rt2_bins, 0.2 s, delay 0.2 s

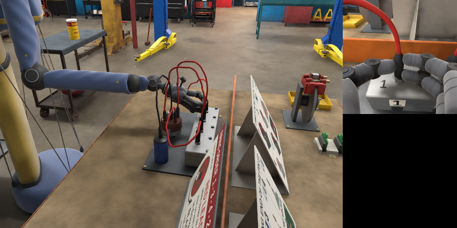R 774 -825 119, 76 -56 -33, -60 -80 -3, 9, tips 0 -18 159, 15 14 159, -15 14 160. Base. Camera 172 -1796 686, 35 80 -48, 91 -41 -1

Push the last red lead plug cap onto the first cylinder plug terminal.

0 128 128 130 128 128 128 228 128 125 128 128 131 128 128 131 128 128 128 128
